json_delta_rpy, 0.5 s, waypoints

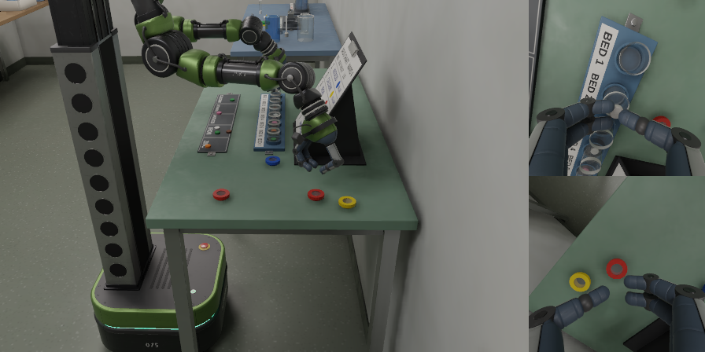R 572 -419 77, -1 0 -100, -77 64 0, 17, tips 0 -17 129, 12 17 131, -12 17 131. L 455 212 64, 6 1 -100, 96 27 6, 5, tips 0 11 129, 12 -11 131, -12 -12 130. Base. Camera 500 -1462 655, -5 87 -49, 100 4 -2

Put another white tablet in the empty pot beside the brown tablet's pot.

{"right": {"position": {"x": 1.5, "y": -1.3, "z": -4.9}, "rotation": {"roll": -0.2, "pitch": -0.2, "yaw": 0.1}, "grip": 0.15, "thumb": {"thumb_x": 0.0, "thumb_y": -1.5, "thumb_z": 1.5}, "index": {"index_x": 0.0, "index_y": 1.1, "index_z": 1.0}, "middle": {"middle_x": 0.0, "middle_y": 1.1, "middle_z": 1.0}}, "left": {"position": {"x": -0.8, "y": 0.0, "z": -0.9}, "rotation": {"roll": 0.0, "pitch": -0.2, "yaw": 0.0}, "grip": 0.00, "thumb": {"thumb_x": 0.0, "thumb_y": -5.0, "thumb_z": -2.6}, "index": {"index_x": 0.0, "index_y": 4.0, "index_z": -1.9}, "middle": {"middle_x": 0.0, "middle_y": 4.0, "middle_z": -1.9}}, "base": {"forward": 0.4, "left": -0.4, "turn_left": 0.0}}
